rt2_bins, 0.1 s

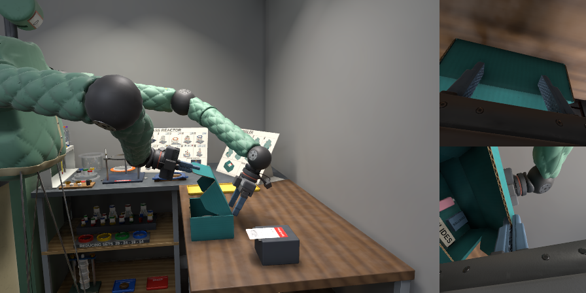R 685 -20 229, 95 12 -29, 29 3 96, 2. L 817 16 74, -47 -6 -88, 13 -99 0, 89. Base. Camera 790 -1261 503, -2 99 -15, 100 1 -2

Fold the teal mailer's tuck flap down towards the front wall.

0 128 128 124 130 113 128 255 128 128 128 128 128 128 49 128 128 128
